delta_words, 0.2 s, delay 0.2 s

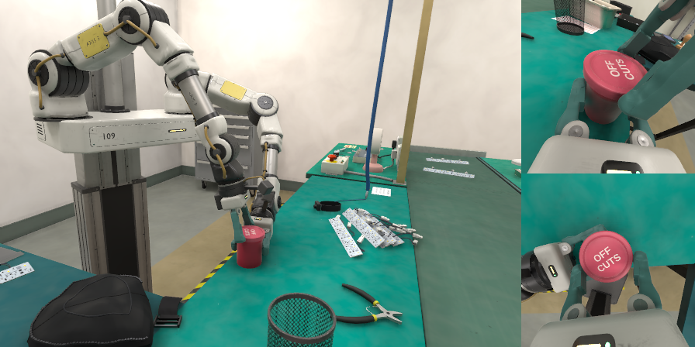R -26 321 682, 27 96 -7, -23 -1 -97, 67. L -11 365 687, -22 23 -95, -97 0 23, 59. Camera 403, 1 26 97, 100 -4 0

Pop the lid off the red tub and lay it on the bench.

R up 19 tipaway 0 close 9 L down 1 tipaway 0 close 7
